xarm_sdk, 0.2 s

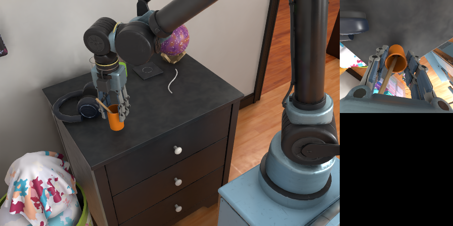R 676 360 92, 0 1 -100, -78 -62 0, 45. Camera -69 636 740, 64 -41 -65, -55 -83 -2
arm.set_servo_cartesian([676.0, 360.1, 91.7, -179.9, 0.3, -51.5])
arm.set_gripper_position(317)

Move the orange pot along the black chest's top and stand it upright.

arm.set_servo_cartesian([692.5, 306.9, 91.5, -180.0, -0.3, -68.5])
arm.set_gripper_position(284)
